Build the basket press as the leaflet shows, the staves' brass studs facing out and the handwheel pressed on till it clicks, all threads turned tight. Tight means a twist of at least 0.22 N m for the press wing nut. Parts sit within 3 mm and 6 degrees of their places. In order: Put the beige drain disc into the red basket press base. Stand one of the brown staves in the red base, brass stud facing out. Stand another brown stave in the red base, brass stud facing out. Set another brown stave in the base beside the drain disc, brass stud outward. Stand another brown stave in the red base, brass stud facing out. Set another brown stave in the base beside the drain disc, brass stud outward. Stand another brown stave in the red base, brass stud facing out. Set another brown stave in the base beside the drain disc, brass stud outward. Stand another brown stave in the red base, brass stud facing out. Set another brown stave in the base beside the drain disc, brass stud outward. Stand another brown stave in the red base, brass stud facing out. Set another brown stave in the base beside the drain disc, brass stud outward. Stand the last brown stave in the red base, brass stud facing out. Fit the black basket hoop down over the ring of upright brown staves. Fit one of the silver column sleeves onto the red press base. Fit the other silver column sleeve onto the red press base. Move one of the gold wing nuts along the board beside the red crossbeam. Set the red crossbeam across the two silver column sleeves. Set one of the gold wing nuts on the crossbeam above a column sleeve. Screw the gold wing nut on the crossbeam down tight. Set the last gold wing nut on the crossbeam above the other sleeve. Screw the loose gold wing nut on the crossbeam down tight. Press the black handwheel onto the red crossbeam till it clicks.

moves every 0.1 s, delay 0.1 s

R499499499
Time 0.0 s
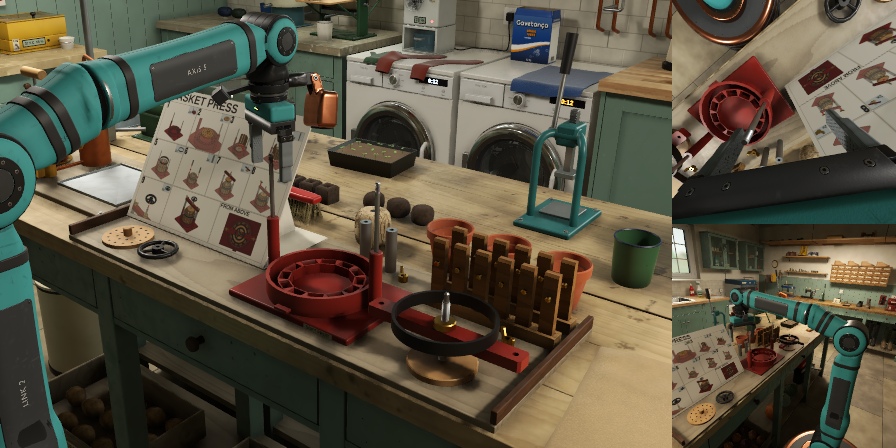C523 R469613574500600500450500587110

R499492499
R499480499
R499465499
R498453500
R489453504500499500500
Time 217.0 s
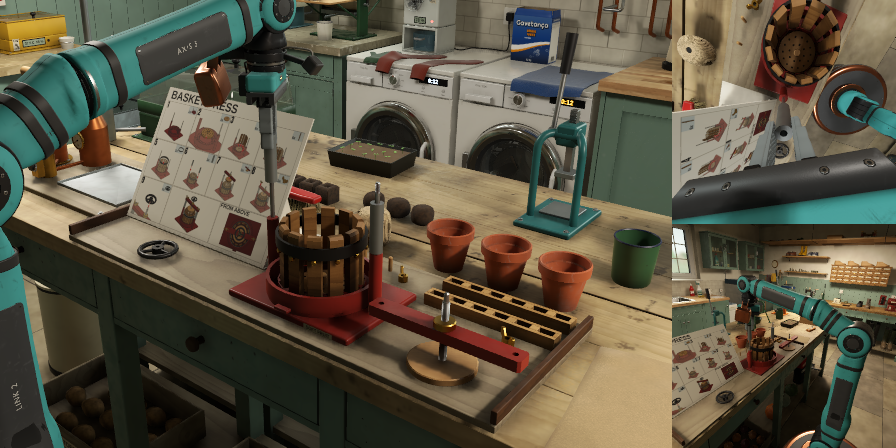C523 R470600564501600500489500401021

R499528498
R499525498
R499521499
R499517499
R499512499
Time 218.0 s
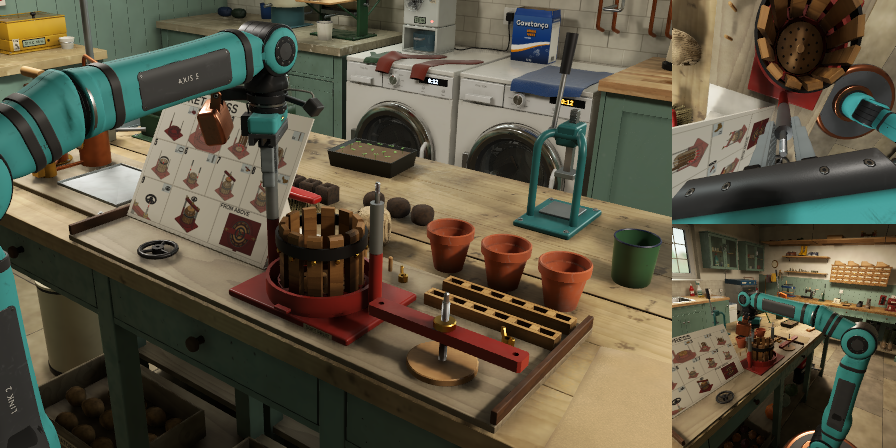C523 R470615564500600500489500401021

R499499499500500500515
hold
hold
hold
R499493499
R499482499
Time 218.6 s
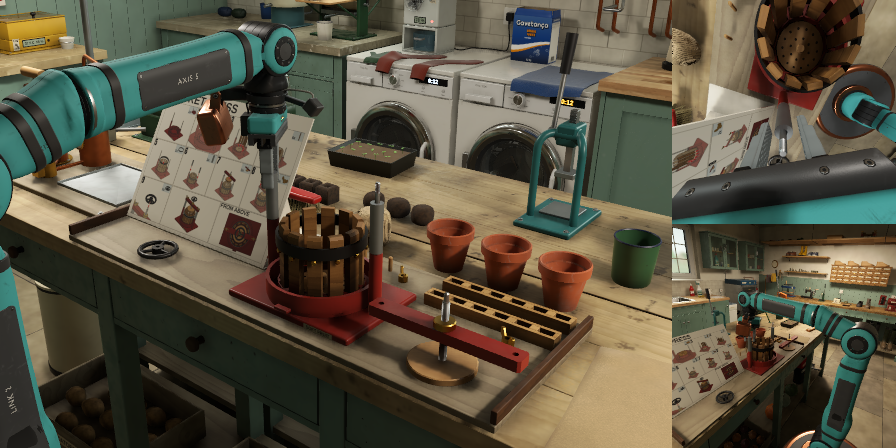C523 R470615564500600500489500401036

R499469499
R500459499
R502460499
R506468499500501500500
R517482498500504500500
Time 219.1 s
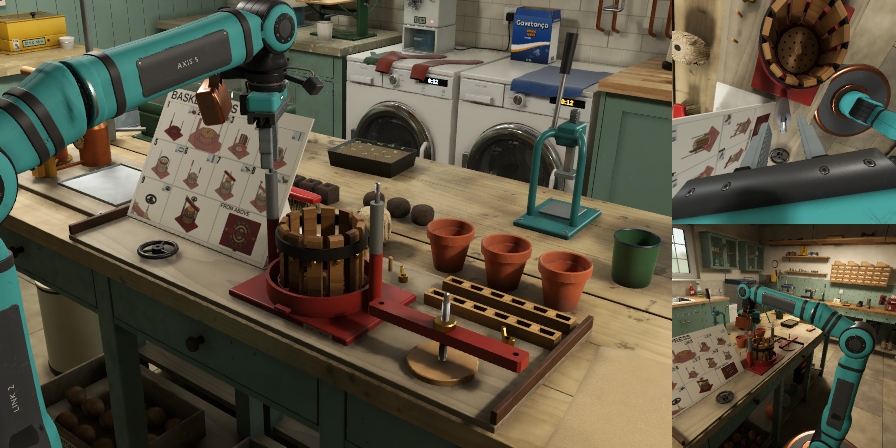C523 R470605564500600500489500401036

R532494498500509500500
R549506498500515500500
R563515498500522500500
R571523498500528500497
R573529497500532499500
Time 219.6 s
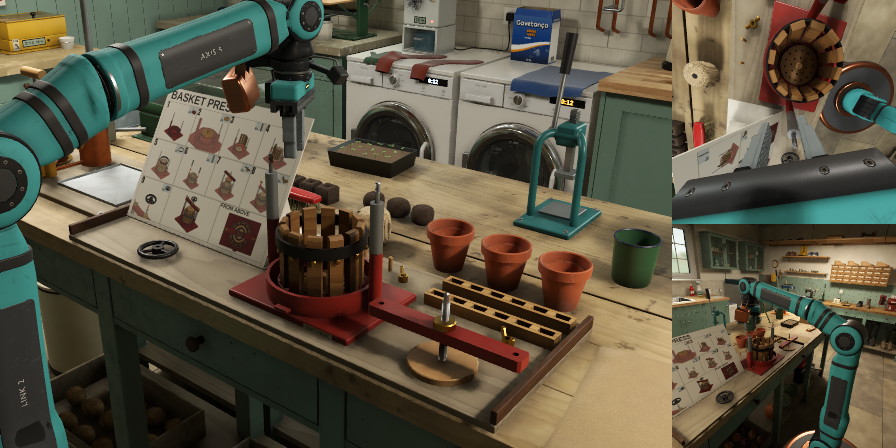C523 R483602564500600500476500403036

R571535497500535499500
R567540497500536499500
R562546497500537499500
R558553498500537499500
R550560498500536499500
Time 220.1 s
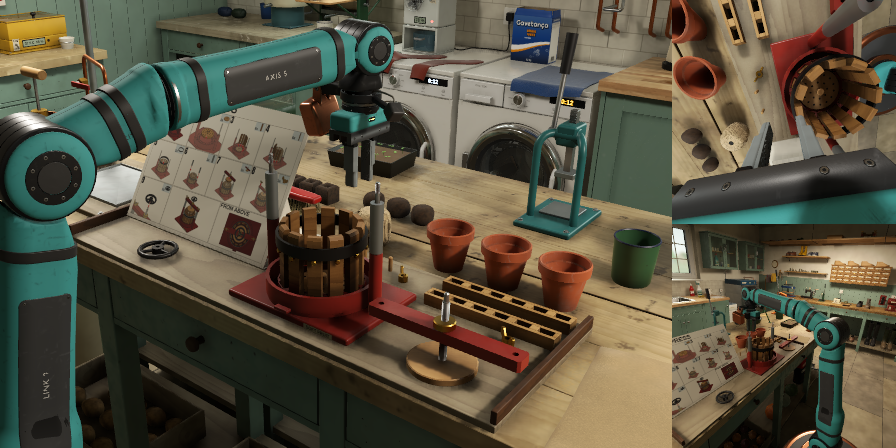C523 R513618563499600499431499428033

R542567498500534499500
R532570498500530499500
R522568498501525499500
R512558499501518499500
R505543499501511499500
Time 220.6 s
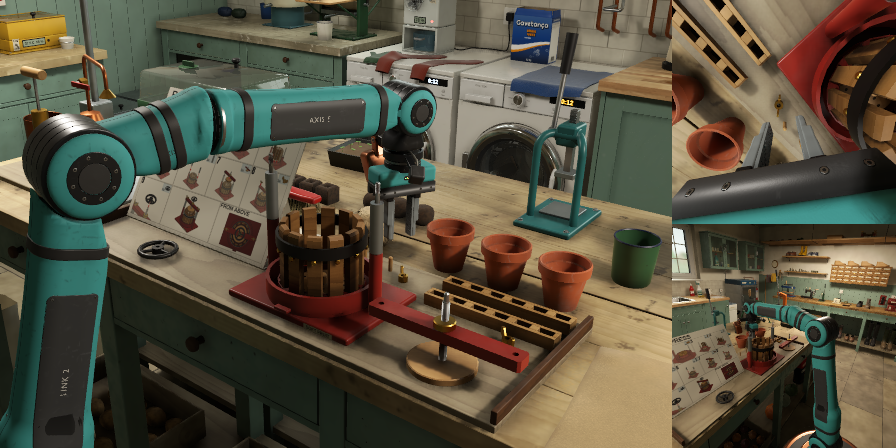C523 R528642563500600499408499461033

R501527500
R500514499500502500500
hold
hold
hold
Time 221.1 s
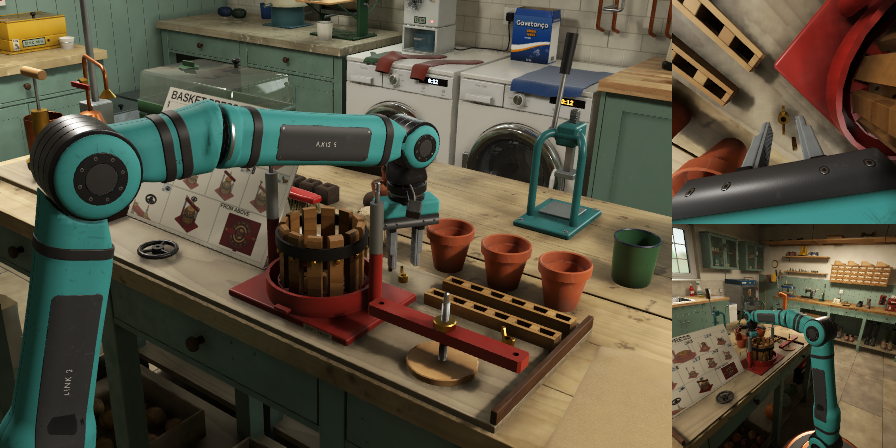C523 R530655563500600500405500470033

hold
R499504501
R499510501
R499516501
R499517500
R499514500
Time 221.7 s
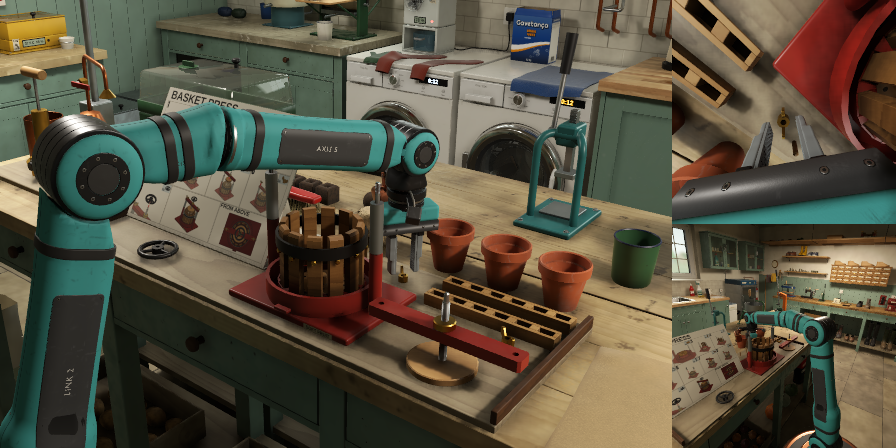C523 R529658563500600500405500470033

R499511500500500499467
hold
hold
R500500499
R500498499
R500488499
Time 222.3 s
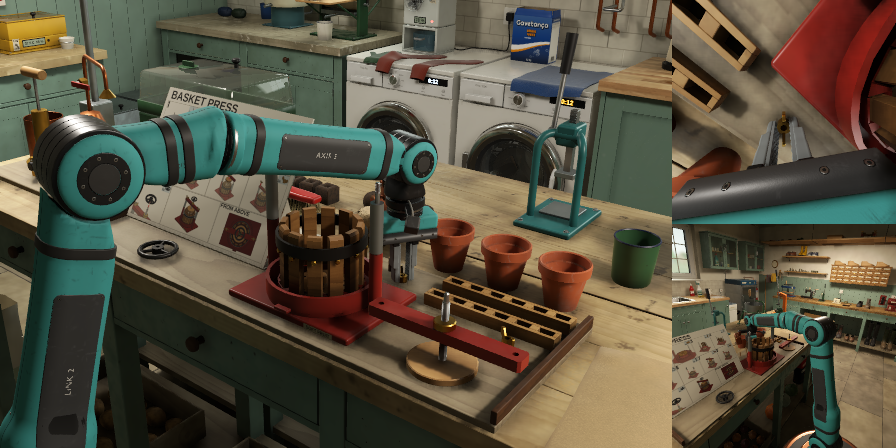C523 R529662563500600500405500470016

R500476499
R499461499
R500454498500501500500
R507460493500504500500
R517471485500509501500
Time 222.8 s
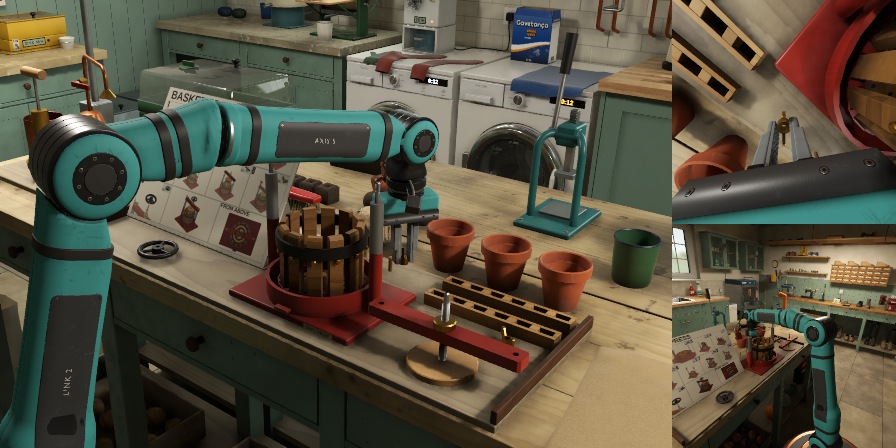C523 R530651563501600500404501471016

R528485471500518501500
R536495458500526500500
R534501445500534500500
R528503436500538499500
R517504431500541499500
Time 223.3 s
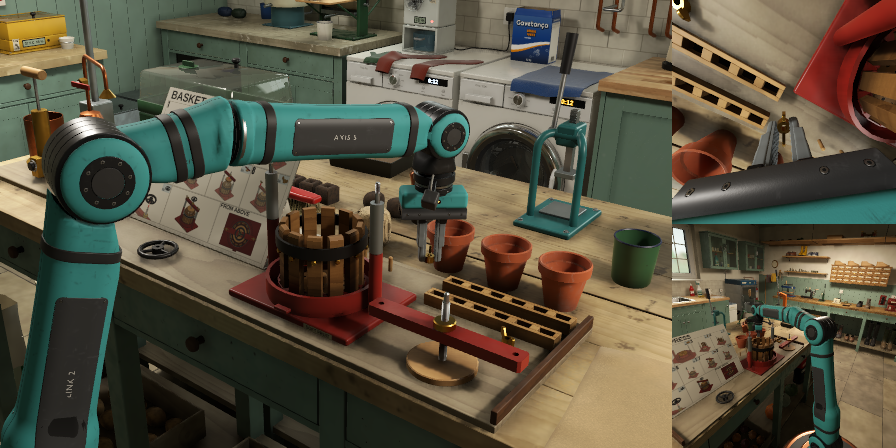C523 R542646547499600500400499506016

R508504428499542499500
R495506430499541500500
R486509435499538500500
R481519449500532500500
R482529464499525500500
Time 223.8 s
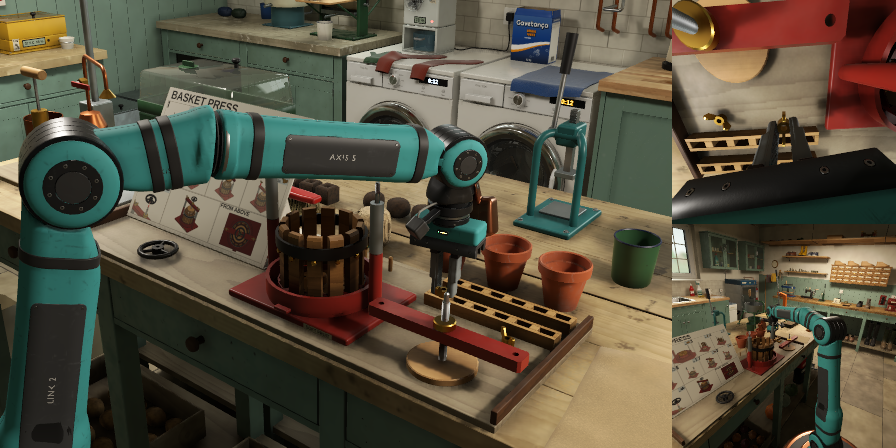C523 R542649523500600500415500553016

R488532480499516500500
R494528490
R497517497
hold
hold
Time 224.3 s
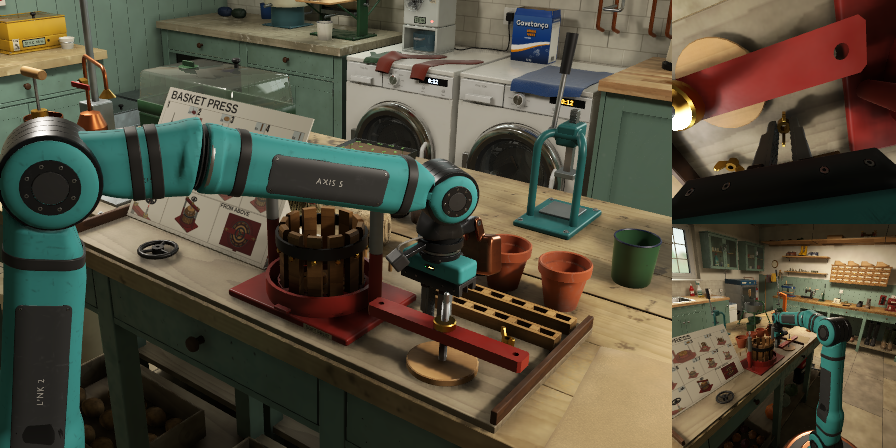C523 R539660515499600500426500567016

R499499500
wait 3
R498499500
R498500500
R498502500
R498503500
R498505499
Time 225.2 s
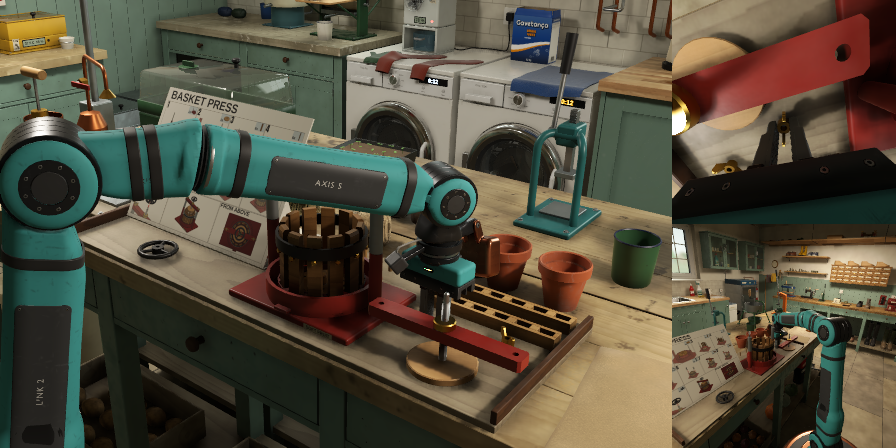C523 R538661515500600500426500567016

R499505499
R499506499
R499499500
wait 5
R499499500500500500517
hold
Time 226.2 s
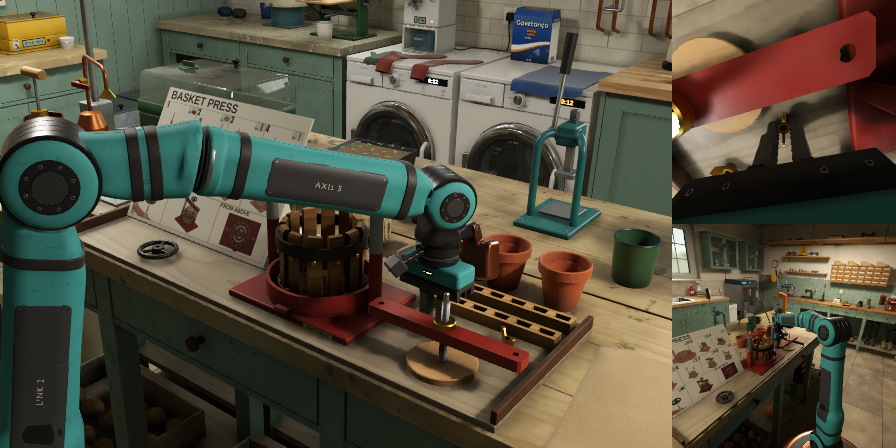C523 R538662515500600500426500567016

hold
hold
R499498500
R499490500
R499478500500501499500
R498463499500509499500
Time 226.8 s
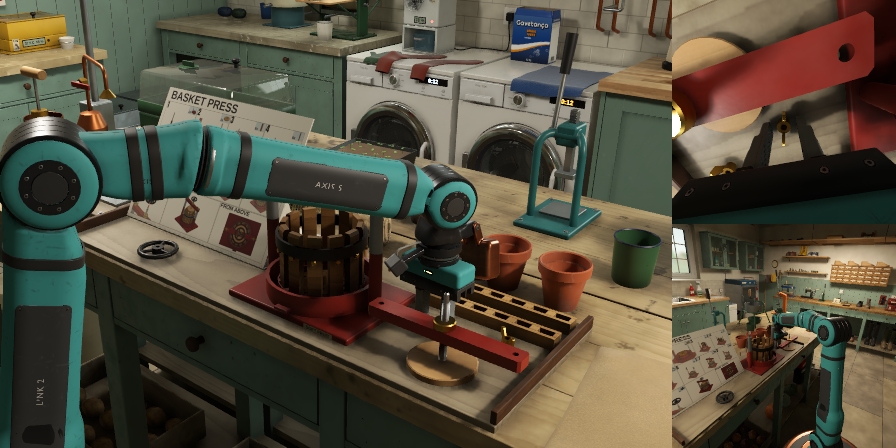C523 R538661515499600500426500567033

R497450498501520499523
R492446496501533500500
R487449493501542500500
R479459486500548500500
R474470479500551500500
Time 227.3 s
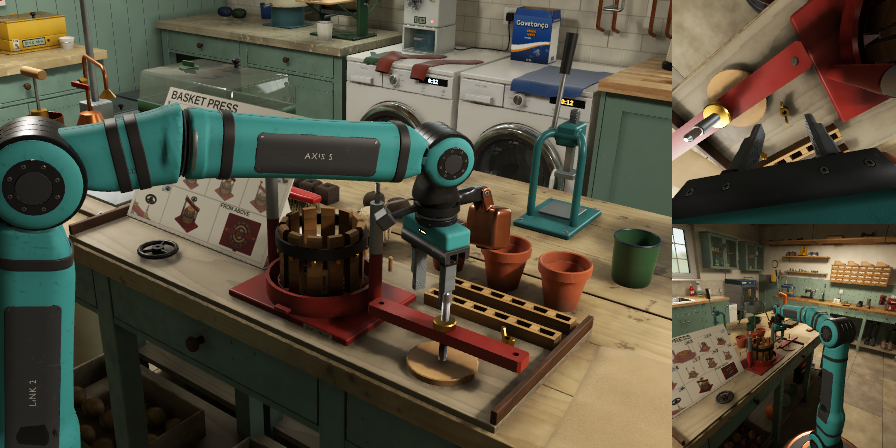C523 R536643514500600501454499589056

R475478470500552500500
R483482464500552500500
R497483461500551500500
R511483461500550501500
R522487466500545500500
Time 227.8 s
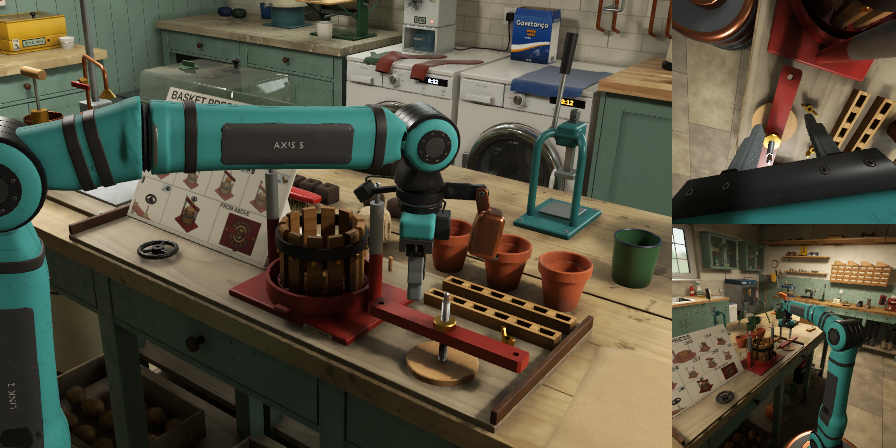C523 R530634502501600501523499597056

R528494473499537501500
R523503482499526500500
R515511490499515500500
R506511496
R501506499500503500500
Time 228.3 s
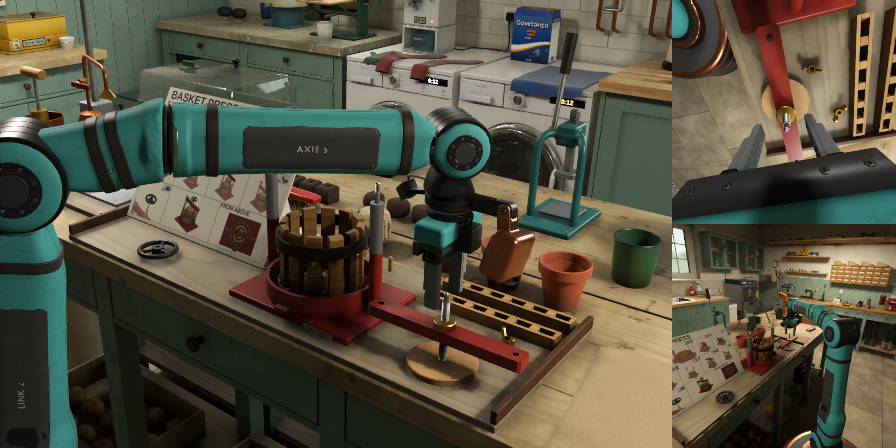C523 R538634493500600501561500579056

R499502500
R499500500
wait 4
R499499501
hold
R498499501
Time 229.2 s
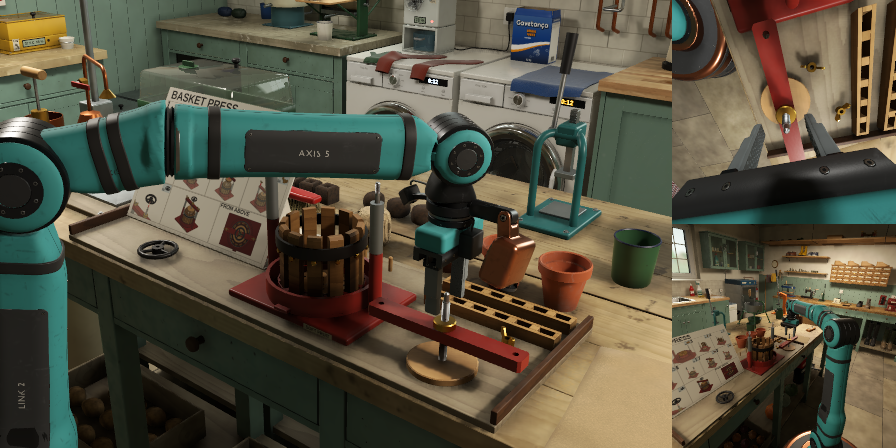C523 R539635493500600501563500578056

hold
hold
hold
R500507501
R500515501
R501523501499500499500
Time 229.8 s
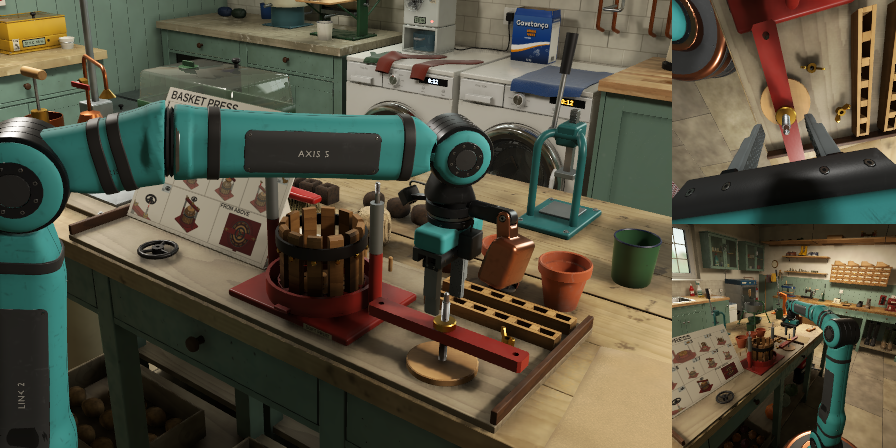C523 R539636493500600501563500578056

R501527501
R500526501
R499525501
R499519501
R499513500500499500460
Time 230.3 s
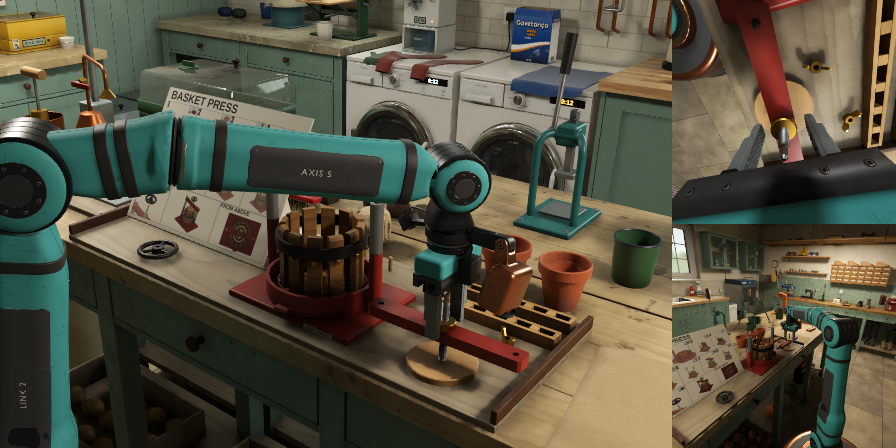C523 R539647493501600500563500578056

R499507500500499500460
R499502500500500500460
R499501500500500500490
R499500500500500500490
R499491500500500500490
R499478500
R499458500
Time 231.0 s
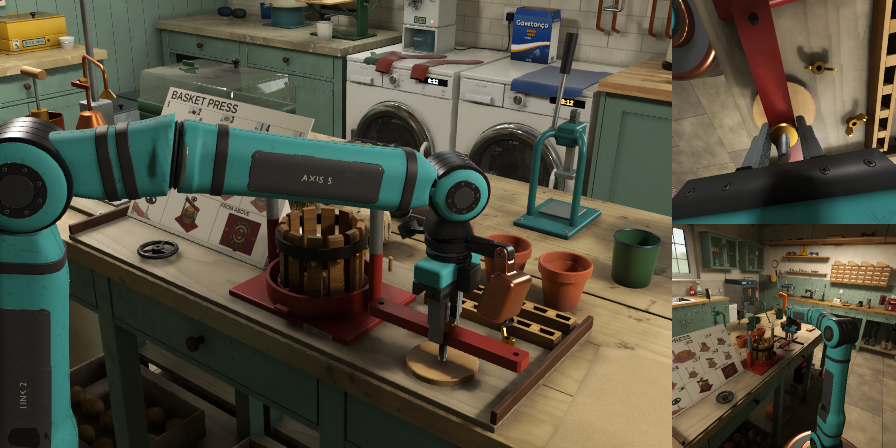C523 R539649493500600500562500578034

R498438500
R497422502
R495415504
R492412508
R487413513
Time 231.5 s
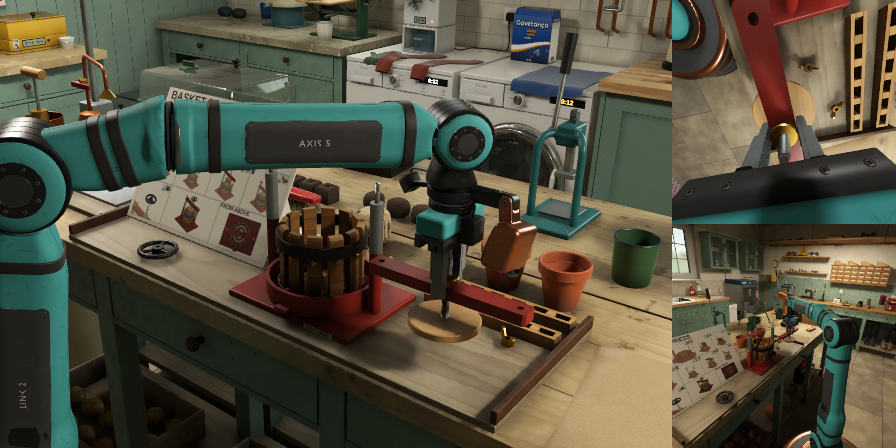C523 R539627494500600500562500578034

R482415519
R476418526
R469424533
R463430540
R457439547
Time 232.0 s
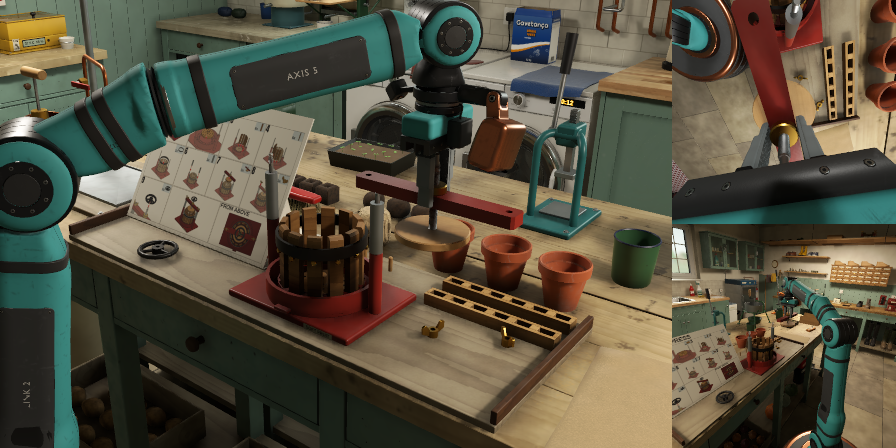C523 R532595501500600500562500578034

R452449552501501500500
R448461557
R445474561
R443489563
R443504563
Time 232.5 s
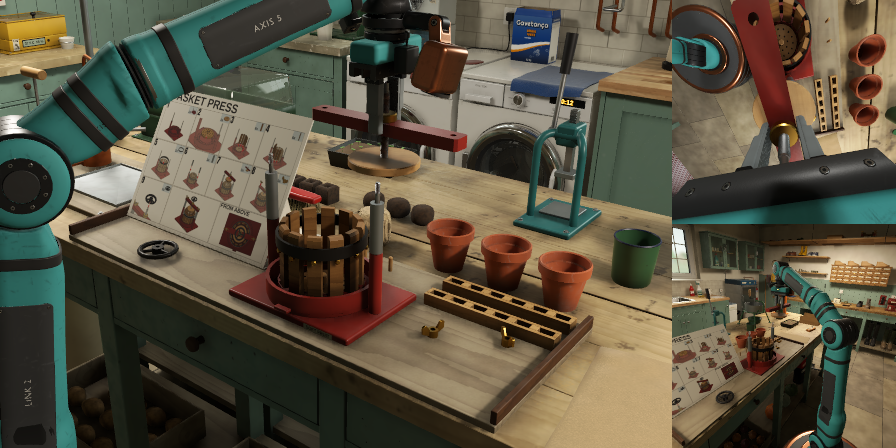C523 R514577521500600500563500578034

R446522558
R453538551
R465548537
R477551524
R487543512
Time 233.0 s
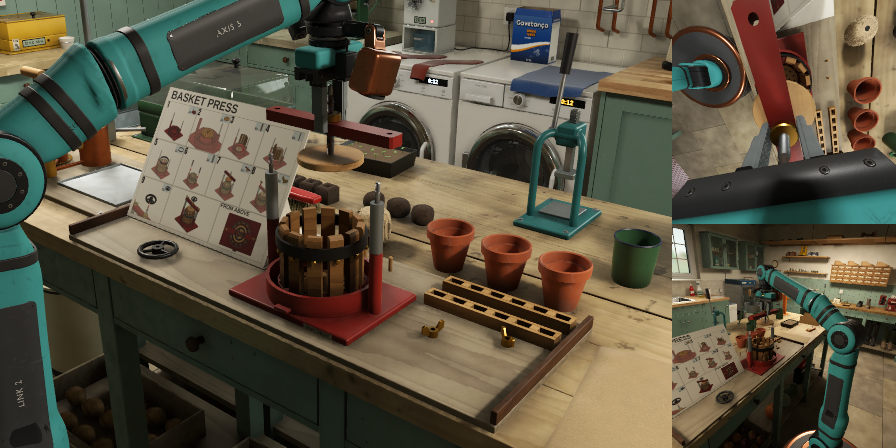C523 R495586543501600500563500578034

R494531505
R497516501
hold
hold
R499498499
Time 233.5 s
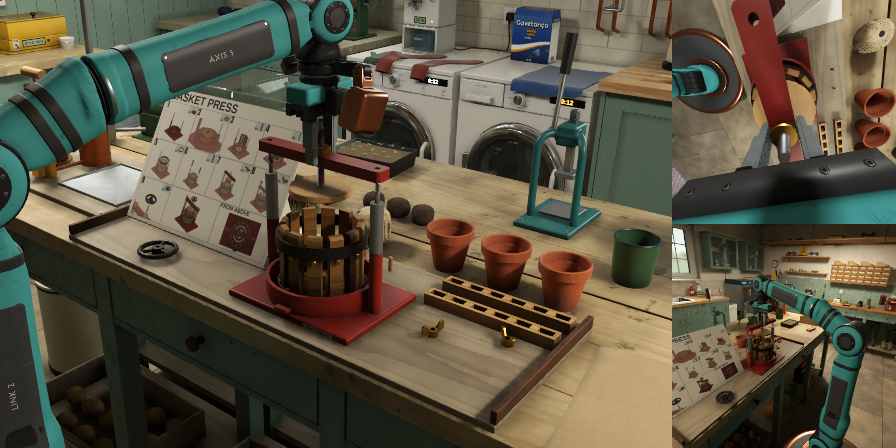C523 R492599546500600500563499578034

hold
hold
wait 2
R499496498
hold
hold
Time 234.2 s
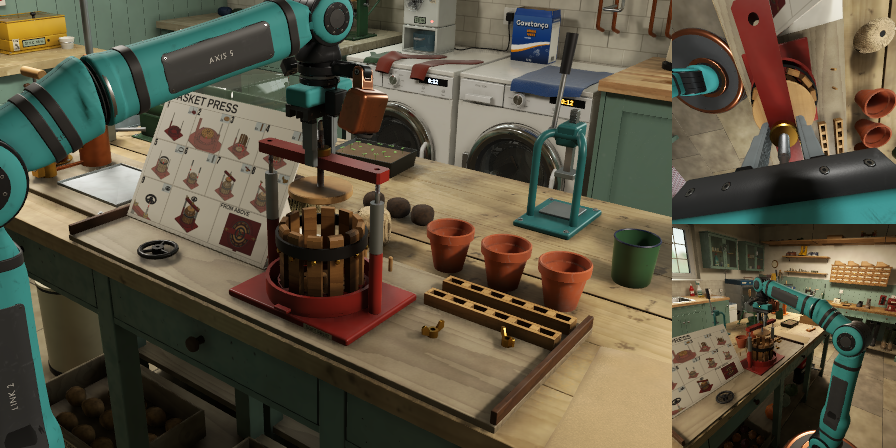C523 R492600546500600500563500578034

R500497498
R500497498499500500500
R501498498
R500500498
R500502499
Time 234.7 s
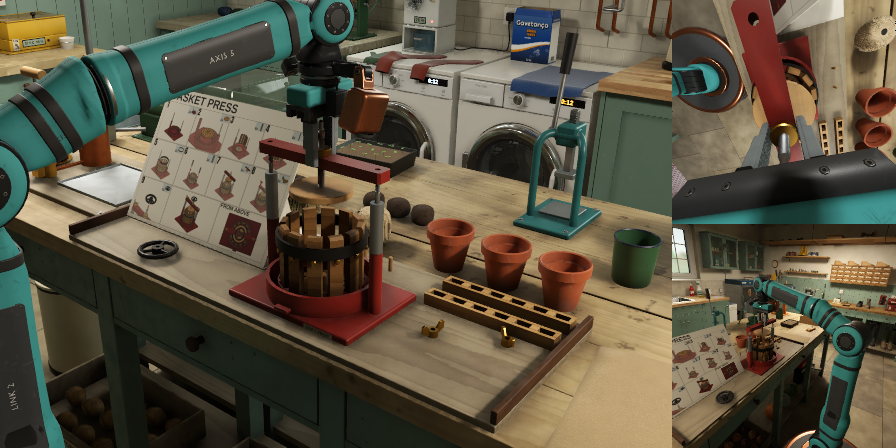C523 R493600546500600500563500578034

R499503499
R499503499
R499503499
R499503499
R499503499
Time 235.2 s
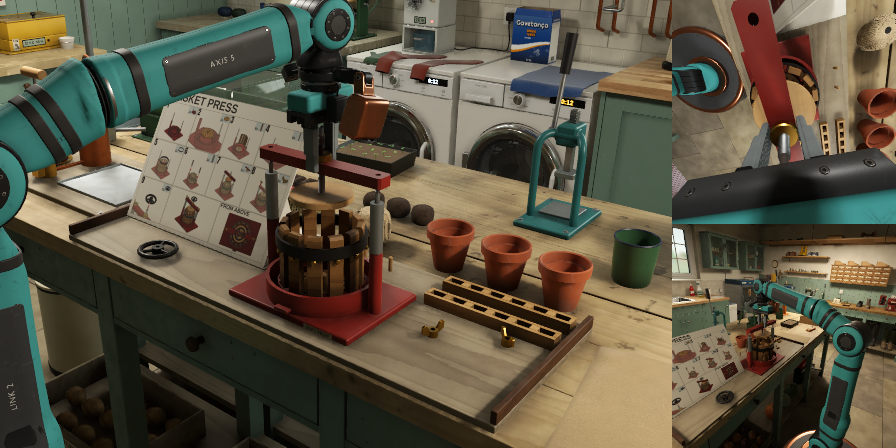C523 R493602546500600499563500578034

R499502499
hold
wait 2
R499498499
R499499500
R499501500
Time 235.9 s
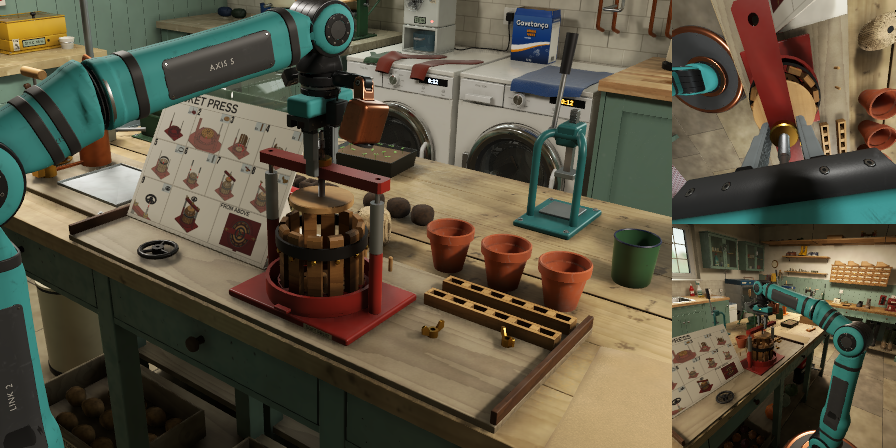C523 R493604546500600500563500578034

R499503500
R499504500
R499504500
R499503499
R499503499
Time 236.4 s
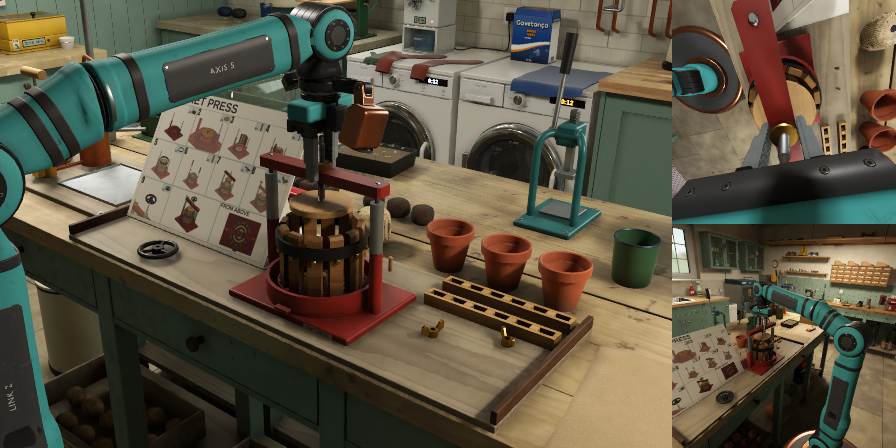C523 R492606546500600499563500578034

R499503499
R499504499
R499504499
hold
hold
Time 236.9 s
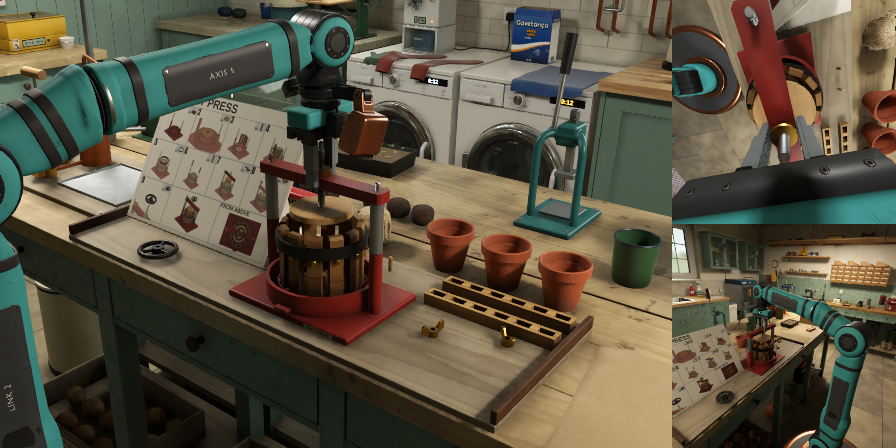C523 R492609546500600499563500578034

hold
R500500500500500500512
hold
hold
hold
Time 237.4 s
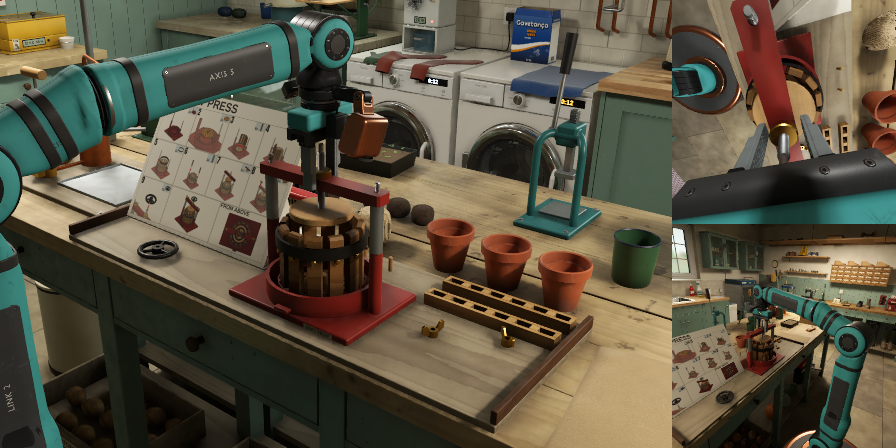C523 R493609546500600500563500578046

R499494499
R499483499
R499468499
R499455499
R502452497
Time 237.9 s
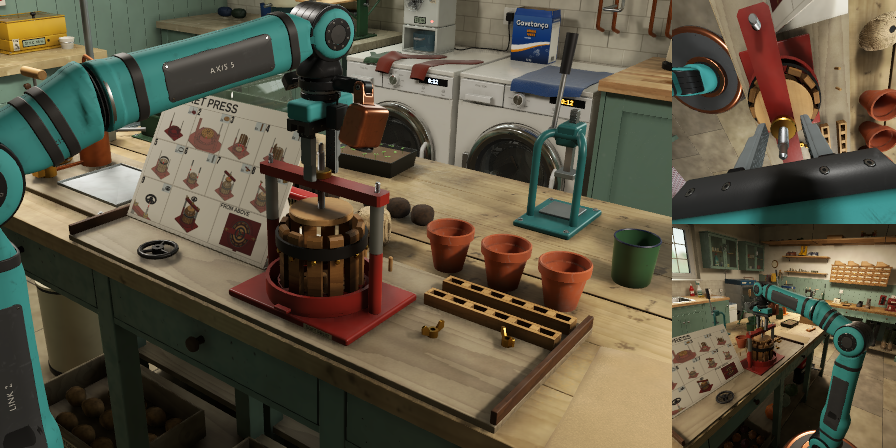C523 R493604546500600500563500578046

R507456493
R520468484500502500500
R537480474500504500500
R553493463500506500511
R563506456500507500500
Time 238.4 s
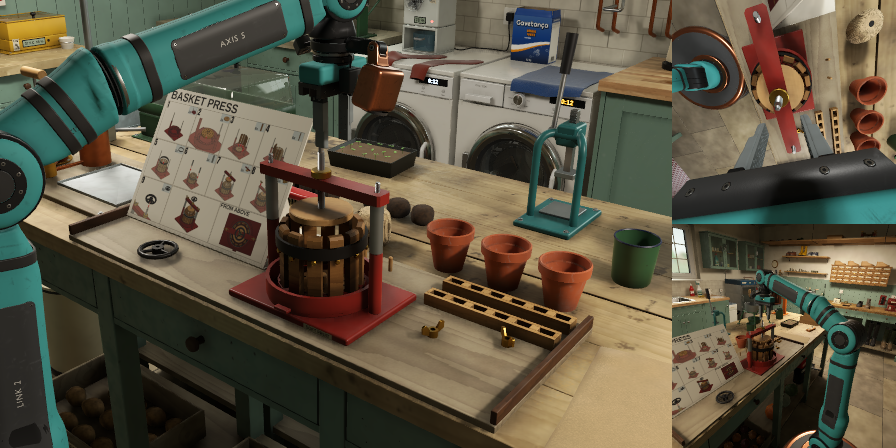C523 R500590541500600500565500576050

R566520454500508500500
R565533455500509500500
R559546458500510500500
R553557463500510499500
R544567468500510499500
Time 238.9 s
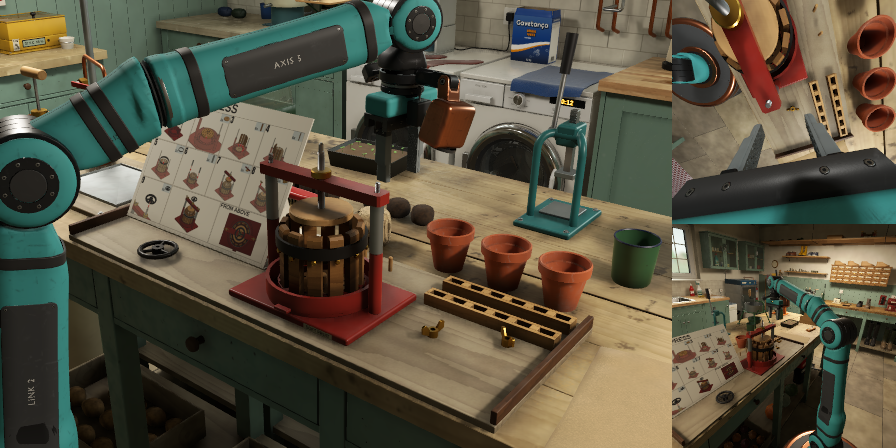C523 R525600524499600500573500568057

R536575475500509499500
R526581481500509499500
R517585488499507499500
R509583493499506499500
R503575497
